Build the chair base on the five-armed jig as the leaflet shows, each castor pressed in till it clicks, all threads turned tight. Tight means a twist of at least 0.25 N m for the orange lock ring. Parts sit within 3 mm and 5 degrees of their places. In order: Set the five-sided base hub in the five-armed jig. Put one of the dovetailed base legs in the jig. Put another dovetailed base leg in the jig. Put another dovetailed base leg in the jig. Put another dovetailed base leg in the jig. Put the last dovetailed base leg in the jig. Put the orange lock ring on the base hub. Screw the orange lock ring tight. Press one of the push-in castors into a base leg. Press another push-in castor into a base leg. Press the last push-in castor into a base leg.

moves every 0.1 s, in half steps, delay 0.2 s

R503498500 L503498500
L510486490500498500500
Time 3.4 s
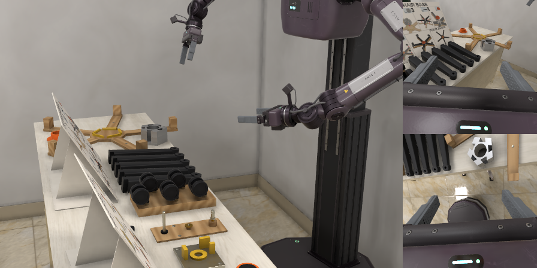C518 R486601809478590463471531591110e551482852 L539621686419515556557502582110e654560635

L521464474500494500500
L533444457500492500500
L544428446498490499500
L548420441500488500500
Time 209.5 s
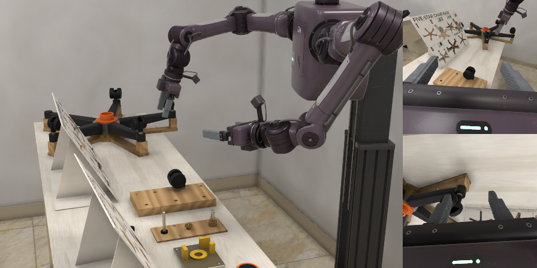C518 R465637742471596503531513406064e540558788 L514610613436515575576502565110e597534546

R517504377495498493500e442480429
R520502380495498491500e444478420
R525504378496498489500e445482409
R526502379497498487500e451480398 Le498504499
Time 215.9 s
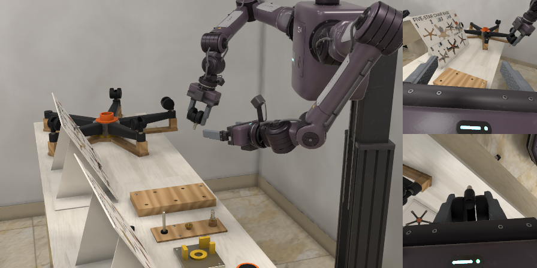C518 R496642734471596501584526452050e548545793 L514610613436515575576502565110e597534546

hold
hold
B500499501
B499495503
B499490507
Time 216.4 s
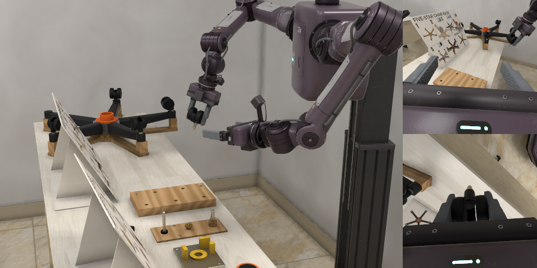C518 R496642734471596501584526452050e548545793 L514610613436515575576502565110e597534546

B499484511
B498479514
B497473517
B497469520
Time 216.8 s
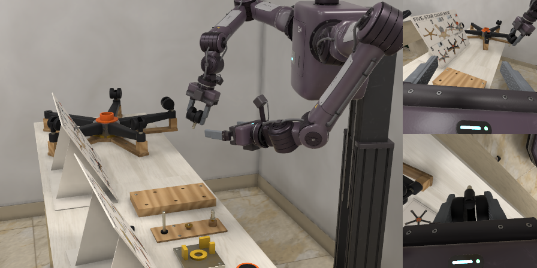C518 R495641735471596501585526454050e546545796 L516610614434514574575502566110e599534550

B497464524
B496460527
B496455530
B496451532
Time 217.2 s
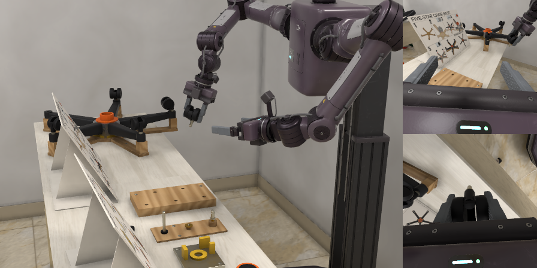C518 R491641743471596499588526460050e536545809 L521610624429515569570502572110e611534568

B496448534
B496444537
B496441539
B495439541
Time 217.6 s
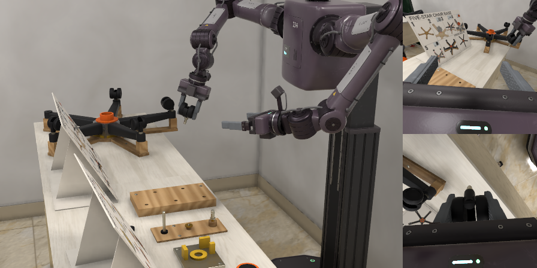C518 R486641752471596496591526468050e527545820 L526610636423515562563502577110e619534585

B495436543
B496433544
B496432545
B495432545
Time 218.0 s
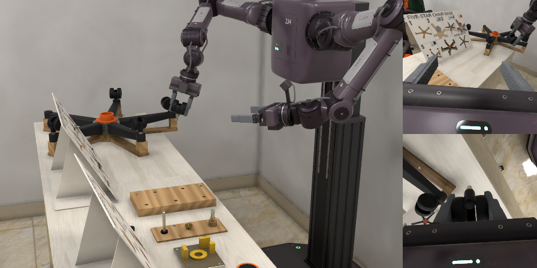C518 R478641763472596492594526480050e509545836 L532610653416514552553502585110e631534615

B495431546
B495430547
B495430547
B495430546
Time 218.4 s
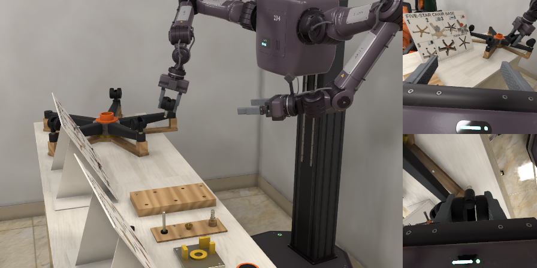C518 R465641776474596488596526495050e481545854 L536610676409515538539502592110e640534659

B495431545
B496432545
B496434544
B495436542
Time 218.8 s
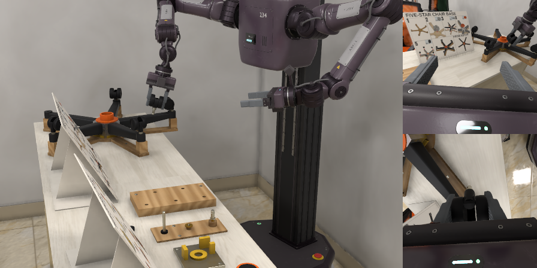C518 R453641785475596485596526507050e463545863 L536610695405515526527502596110e642534686

B495439540
B496442539
B496445537
B496449534
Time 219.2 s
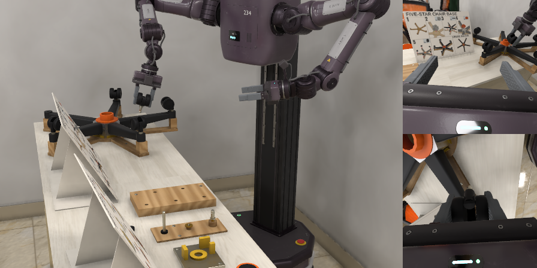C518 R440642792478596481594526520050e439545871 L534610714402515513514502599110e640534719

B496452532
B496456529
B496460526
B497465523
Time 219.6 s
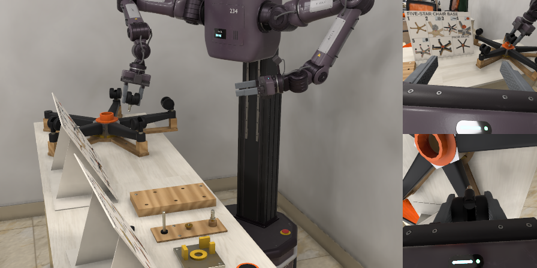C518 R428642796480596479592526530050e420545875 L531610729401515502503502600110e636534745

B498470521
B498475517
R503498500 B498480513
B498485510
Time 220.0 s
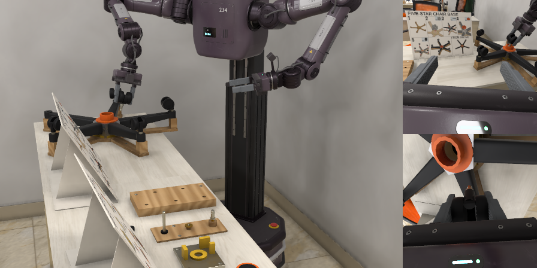C518 R420642799481596478589526537050e406545876 L527610739401515495495502600110e631534763

B499491507
B499496503
hold
hold
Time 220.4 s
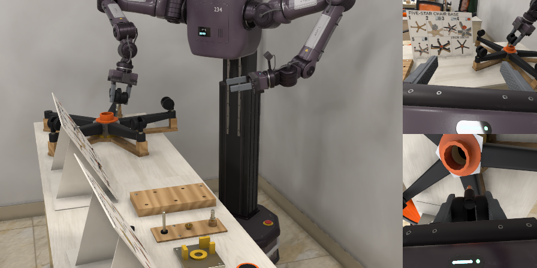C518 R417642800482596477588526540050e400545877 L526610744401515492492502600110e629534771

hold
hold
hold
R477498509502494504500e499514520
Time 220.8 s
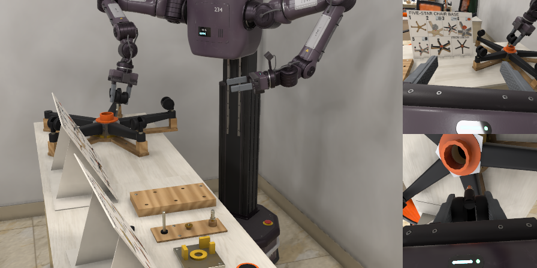C518 R417642800482596477588526540050e400545877 L526610743401515492492502600110e629534771

R449496518505488507500e501520534
R423496528508482509500e503514544
R404496533508476512500e506508546
R394496535511472512500e507510545
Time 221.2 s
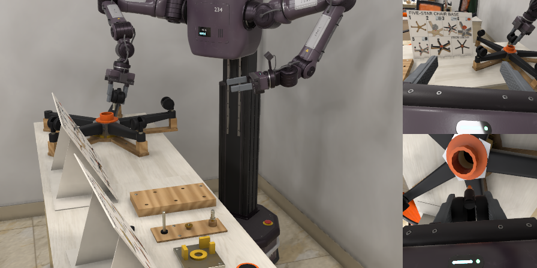C518 R412641801481596478585527544050e400548881 L526610743401515492492502600110e628534771

R393496537512472510500e508514540
R393496539514472509500
R393494539512470507500
R395494541512470504500
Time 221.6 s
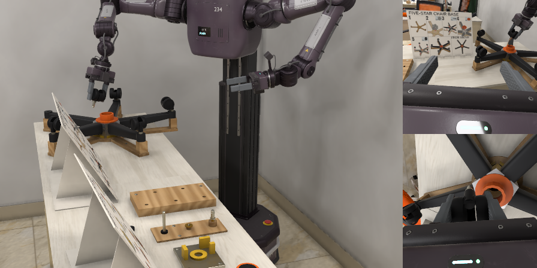C518 R386641810477596482570529565050e402551893 L526610744401515492492502600110e628534771

R396494542514470501500
R398496543517470495500
R402496541517470488500
R413498540517472483500e487480427
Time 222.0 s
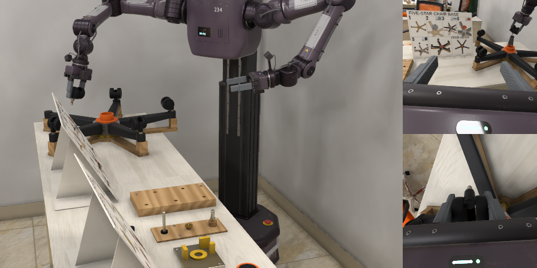C518 R365640818479597487555523580050e402551894 L526610744401515492492502600110e628534771

R424498536514474480500
R438506529511478483500
R453526523509484486500
R470534514505490494500
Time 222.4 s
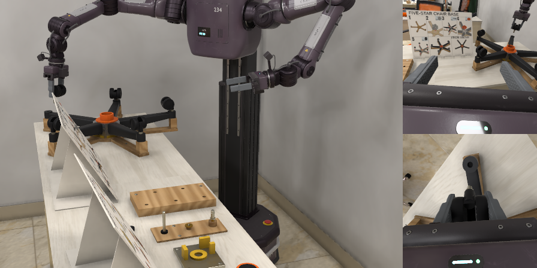C518 R345640826494600495538507592050e400548880 L526610744401515492492502600110e628534771

R489532507501496498500
R501520506e503526487
R503506503e499516492
hold
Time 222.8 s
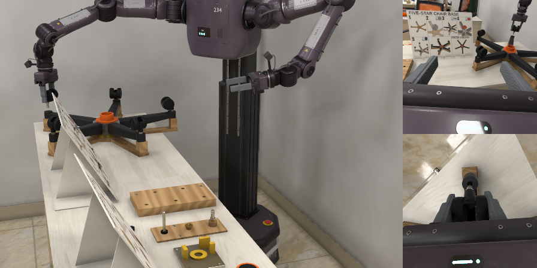C518 R338647829501600499530500595050e399553865 L526610743401515492492502600110e628534771

hold
hold
hold
hold
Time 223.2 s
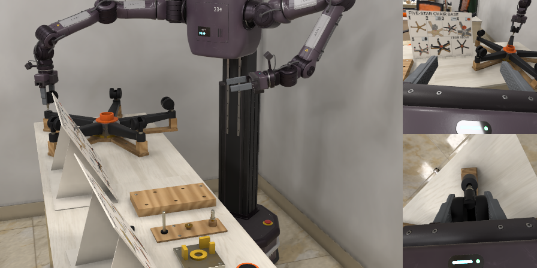C518 R338648829501600499530501595050e399555865 L526610744401515492492502600110e628534771

R506496502
R507496501
hold
hold
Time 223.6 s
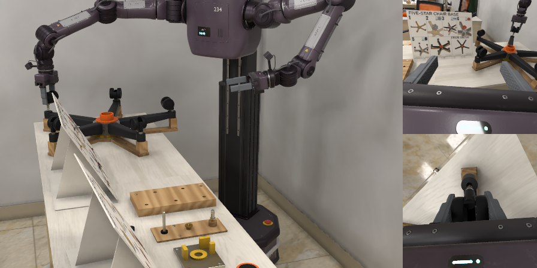C518 R338648829501600499530501595050e399554865 L526610744401515492492502600110e628534771

R502498501
R500500503502500501500
R499504502
R499506502500502503500
R502508501
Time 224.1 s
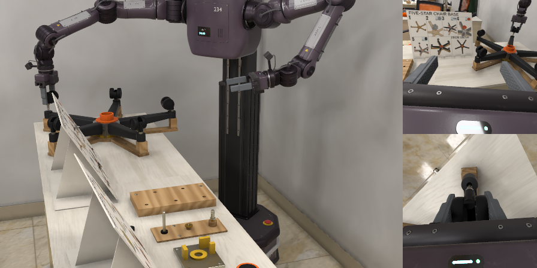C518 R338649829501600499530500595050e399554865 L526610744401515492492502600110e628534771

R503508503
R504506501
R503506500
R502508501
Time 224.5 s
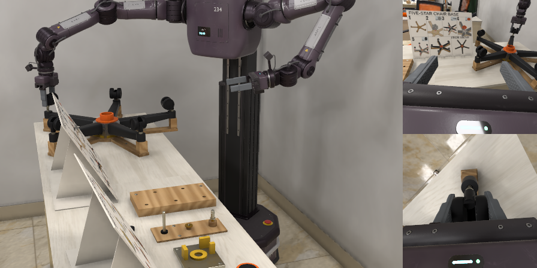C518 R338651829500600500531500595050e399556865 L526610744401515492492502600110e628534771

R503510503
R503508503
R503508503
R502508501
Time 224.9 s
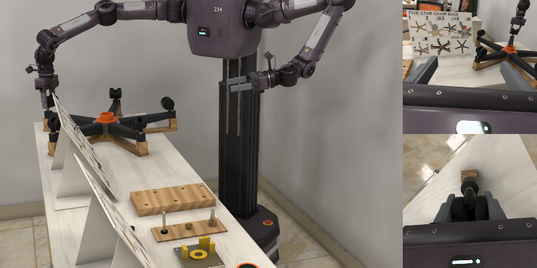C518 R338653829500600500531500595050e399557864 L526610744401515492492502600110e628534771

R502508501
R502508501
R503510503
R503514503
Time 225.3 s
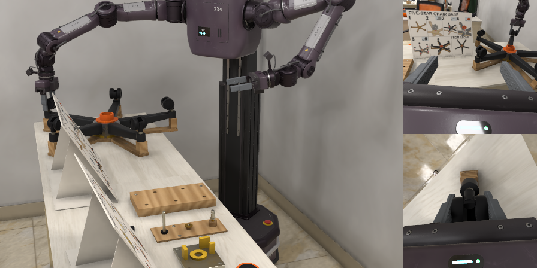C518 R338655829500600500531500595050e400558863 L526610744401515492492502600110e628534771

R502518501
R502524501
R502526501
R499502502
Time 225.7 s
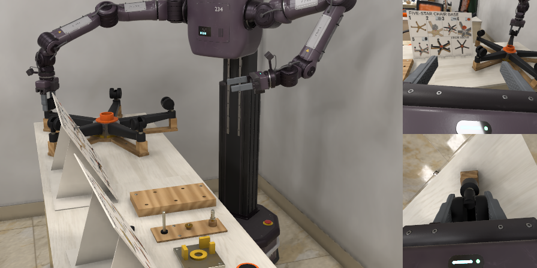C518 R338656829499600500531501595050e400559862 L526610744401514492492502600110e629534771

hold
hold
R502502504
hold
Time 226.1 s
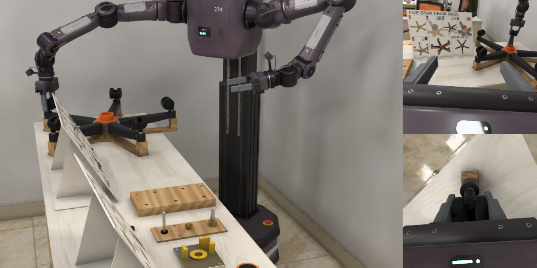C518 R338656829500600500531500595050e400559862 L526610743401515492492502600110e629534771

hold
R502498501500500500500
hold
hold
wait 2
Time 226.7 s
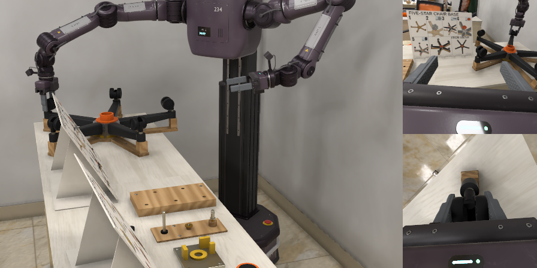C518 R338656829500600500530500595050e400559863 L526610744401515492492502600110e628534771

hold
hold
hold
R502498501500500500516
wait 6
R505486504
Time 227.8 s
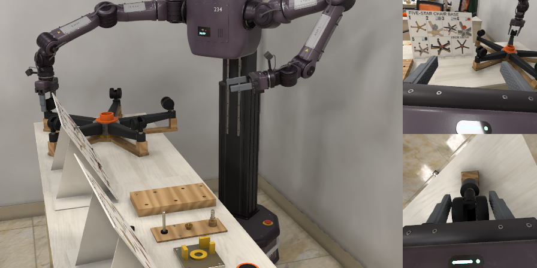C518 R337656829500600500531500595066e400559862 L526610744401515492492502600110e628534771

R506468505
R505448504
R503434503498500499540
R507428498499500502540
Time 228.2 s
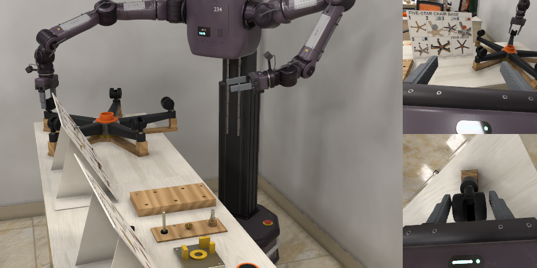C518 R338651829500600500531500595066e399557864 L526610744401515492492502600110e628534771

R511430493498498506540
R521444478493492515540
R533460460490488525536
R545468444488486531500
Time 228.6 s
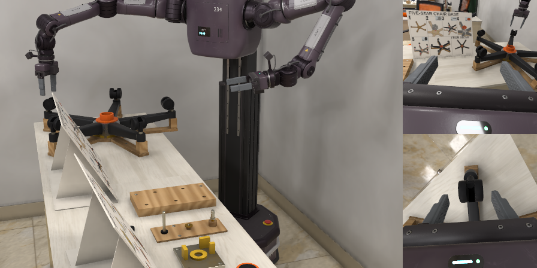C518 R339636827496600498529503596081e399549871 L526610744401515492492502600110e628534771

R561472428489482527500
R573474420492478519500
R578478419495478509500
R576482425499480502500
